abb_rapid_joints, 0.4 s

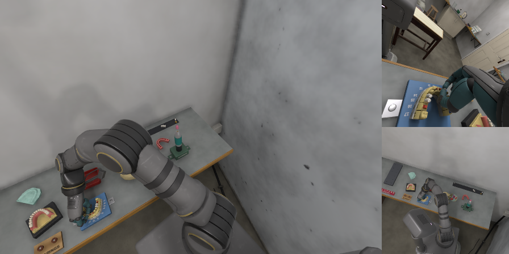R joints -23 42 8 91 32 65 -128, 363 279 37, 0 -1 -100, -77 64 0, 0, tips 15 30 91, 16 45 91, 6 37 56. Torso joints 537. Base. Head -39 48. Camera 1 109 688, 52 -43 -74, -63 -78 0
MoveAbsJ [-23.4,42.1,7.9,90.8,32.1,65.5,-128.4], vmax, fine, tool0;
g_MoveTo 0.0;
Set_thumb [14.7,30.3,90.6];
Set_index [15.8,45.0,91.1];
Set_middle [5.6,36.8,56.0];
Set_torso [537.2];
Set_base [0.0,0.0,0.0];
Set_head [-39.1,47.6];

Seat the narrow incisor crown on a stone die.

g_MoveTo 5.7;
Set_thumb [14.6,24.5,90.6];
Set_index [14.8,51.2,91.2];
Set_middle [5.5,36.8,56.8];
Set_base [-0.1,0.0,0.0];
